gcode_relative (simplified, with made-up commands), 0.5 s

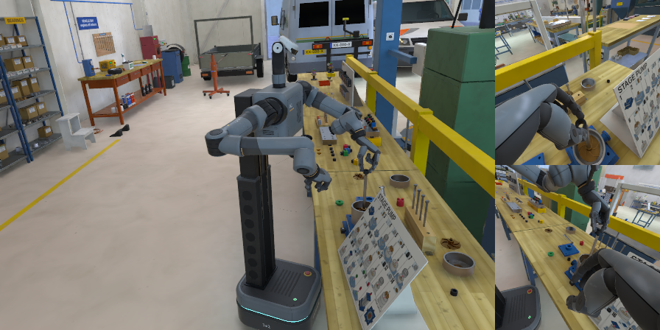R 332 -381 283, -32 27 -91, 64 77 0, 24, tips 17 26 124, 25 67 125, 6 67 125, -13 40 66. L 500 -185 305, -8 -42 -90, -99 -5 11, 7, tips 17 -30 124, 25 -62 125, 6 -45 64, -14 -43 57. Base. Camera 701 -1641 933, -43 82 -38, 90 43 -7

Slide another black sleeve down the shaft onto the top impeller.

T1 G91 G1 X0.0 Y0.0 Z0.0 A0.0 B0.0 C0.0 S24.3
T2 G91 G1 X0.9 Y-6.7 Z-9.9 A-0.1 B0.4 C0.0 S0.0
